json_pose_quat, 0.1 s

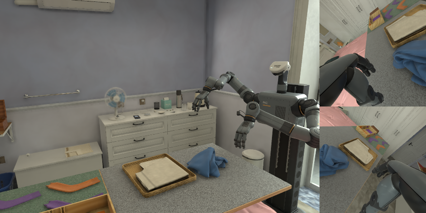R 505 -337 1152, 0 0 -100, 100 0 0, 96, tips 17 -13 122, 29 106 124, 6 107 125, -18 107 121. L 581 78 1027, -1 0 -100, -97 -23 1, 56, tips 17 -10 124, 27 -83 125, 6 -83 125, -16 -83 121. Base. Camera 1615 845 1541, -51 -83 -22, -85 53 -3
{"right": {"position": [0.505, -0.337, 1.152], "rotation": [0.000, 0.707, 0.707, 0.000], "gripper": 0.096, "thumb": [0.017, -0.013, 0.122], "index": [0.029, 0.106, 0.124], "middle": [0.006, 0.107, 0.125], "ring": [-0.018, 0.107, 0.121]}, "left": {"position": [0.581, 0.078, 1.027], "rotation": [0.004, 0.784, -0.620, -0.003], "gripper": 0.056, "thumb": [0.017, -0.010, 0.124], "index": [0.027, -0.083, 0.125], "middle": [0.006, -0.083, 0.125], "ring": [-0.016, -0.083, 0.121]}, "base": [0.000, 0.000, 0.000]}

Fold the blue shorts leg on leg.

{"right": {"position": [0.504, -0.337, 1.152]}, "left": {"position": [0.590, 0.050, 0.999], "rotation": [0.001, 0.813, -0.582, 0.002], "gripper": 0.054, "thumb": [0.017, -0.011, 0.124], "index": [0.027, -0.081, 0.125], "middle": [0.006, -0.082, 0.125], "ring": [-0.016, -0.081, 0.121]}}
